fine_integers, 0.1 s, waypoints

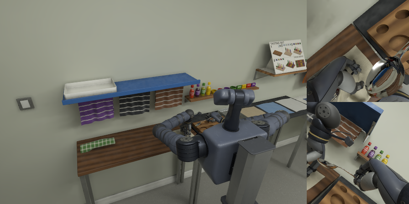R 540 -227 982, 71 20 -67, 64 18 74, 0, tips 15 42 123, 21 54 125, 4 55 124, -12 54 122, -27 55 109. L 534 -56 873, -35 -7 -93, -93 -3 36, 29, tips 15 -25 124, 24 -69 126, 6 -68 125, -10 -40 66, -22 -39 59. Base. Camera -568 616 1816, 84 -29 -45, -32 -95 -1
54050,-22655,98185,15064,19888,8871,0,1505,4154,12322,2078,5386,12475,369,5528,12444,-1225,5435,12170,-2716,5483,10910,53450,-5608,87322,20397,-19564,-3070,2857,1537,-2522,12444,2370,-6942,12568,622,-6815,12519,-966,-4007,6594,-2159,-3918,5914,0,0,0

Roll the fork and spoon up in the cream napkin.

54028,-22637,98236,15075,19892,8874,0,1527,5512,11793,2009,4340,12052,396,5429,12351,-1225,5335,12070,-2816,5483,10910,52828,-4338,90322,20740,-20304,-1113,3964,1534,-1962,12446,2371,-7393,12569,623,-7437,12531,-968,-4009,6608,-2147,-3920,5934,-39,0,11
